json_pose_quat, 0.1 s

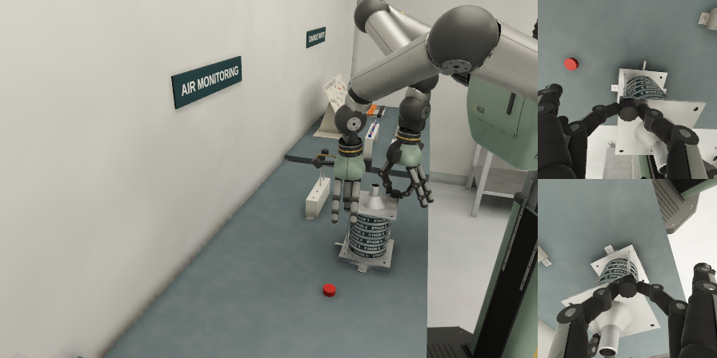R 340 -32 192, 8 3 -100, -72 70 -3, 19, tips 0 -19 144, 23 89 140, 0 18 146, -23 89 140. L 484 26 190, -8 -3 -100, -36 -93 6, 20, tips 0 21 145, 23 -87 140, 0 -16 145, -23 -87 140. Base. Camera 721 896 681, -2 -90 -43, -100 3 -1
{"right": {"position": [0.340, -0.032, 0.192], "rotation": [0.042, -0.390, 0.920, -0.001], "gripper": 0.019, "thumb": [0.000, -0.019, 0.144], "index": [0.023, 0.089, 0.140], "middle": [0.000, 0.018, 0.146], "ring": [-0.023, 0.089, 0.140]}, "left": {"position": [0.484, 0.026, 0.190], "rotation": [0.023, 0.982, -0.185, -0.038], "gripper": 0.020, "thumb": [0.000, 0.021, 0.145], "index": [0.023, -0.087, 0.140], "middle": [0.000, -0.016, 0.145], "ring": [-0.023, -0.087, 0.140]}, "base": [0.000, 0.000, 0.000]}

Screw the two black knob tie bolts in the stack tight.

{"right": {"position": [0.339, -0.032, 0.192], "rotation": [0.044, -0.155, 0.987, 0.008], "gripper": 0.004, "thumb": [0.000, -0.004, 0.138], "index": [0.023, 0.088, 0.141], "middle": [0.000, -0.005, 0.135], "ring": [-0.023, 0.084, 0.142]}, "left": {"position": [0.483, 0.026, 0.192], "rotation": [0.036, 0.923, -0.382, -0.032], "gripper": 0.005, "thumb": [0.000, 0.003, 0.138], "index": [0.023, -0.080, 0.144], "middle": [0.000, 0.005, 0.137], "ring": [-0.023, -0.080, 0.144]}}
